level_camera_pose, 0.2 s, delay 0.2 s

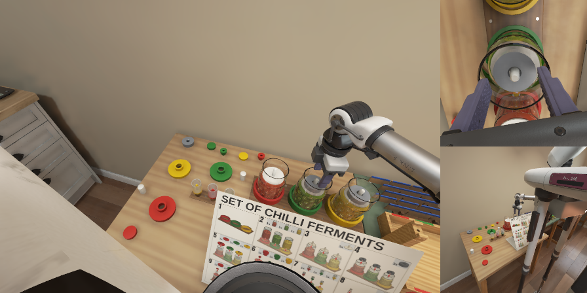R 312 493 345, 8 100 -1, -13 0 -99, 55. Base. Camera 672, 0 73 69, 100 0 0
R578623336508600499487500401055 B500500500

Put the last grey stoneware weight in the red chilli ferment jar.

R564619346507600499487500401074
